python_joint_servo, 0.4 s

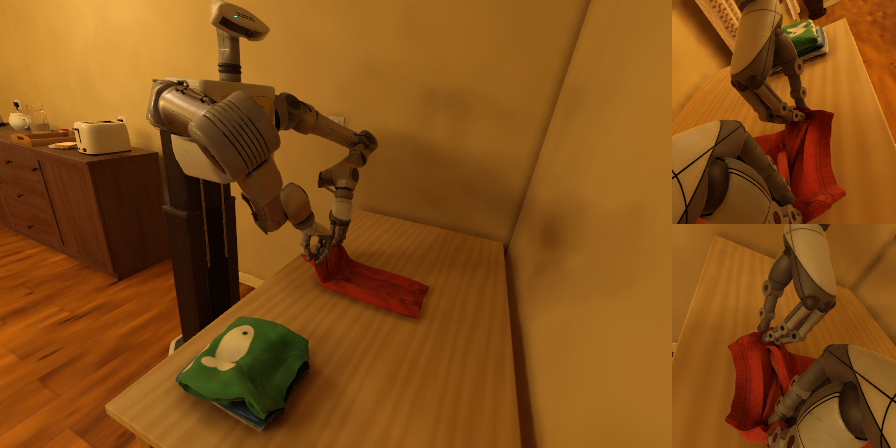R joints 84 46 -128 134 0 -37 96, 380 -33 843, -12 0 -99, 50 87 -6, 0, tips 18 45 133, 23 60 136, 7 59 135, -11 55 131. L joints 44 62 -85 142 31 -49 41, 379 105 844, -13 -1 -99, -48 88 5, 0, tips 17 -42 134, 19 -58 136, 6 -56 135, -11 -51 131. Torso joints 742. Base. Camera 777 -768 1313, -37 84 -39, 90 43 8
right.servo_j([1.462, 0.798, -2.236, 2.332, 0.000, -0.644, 1.674])
right.gripper.move(0.000)
right.move_thumb(0.018, 0.045, 0.133)
right.move_index(0.023, 0.060, 0.136)
right.move_middle(0.007, 0.059, 0.135)
right.move_ring(-0.011, 0.055, 0.131)
left.servo_j([0.773, 1.088, -1.480, 2.476, 0.544, -0.848, 0.711])
left.gripper.move(0.000)
left.move_thumb(0.017, -0.042, 0.134)
left.move_index(0.019, -0.058, 0.136)
left.move_middle(0.006, -0.056, 0.135)
left.move_ring(-0.011, -0.051, 0.131)
torso.move(0.742)
base.move(0.000, 0.000, 0.000)

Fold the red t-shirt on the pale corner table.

right.servo_j([1.568, 0.831, -2.238, 2.323, 0.100, -0.516, 1.641])
right.move_thumb(0.021, 0.070, 0.121)
right.move_index(0.021, 0.041, 0.128)
right.move_middle(0.006, 0.051, 0.131)
left.servo_j([0.895, 1.114, -1.467, 2.472, 0.728, -0.824, 0.671])
left.move_thumb(0.021, -0.073, 0.120)
left.move_index(0.021, -0.038, 0.127)
left.move_middle(0.006, -0.047, 0.131)
left.move_ring(-0.011, -0.052, 0.131)
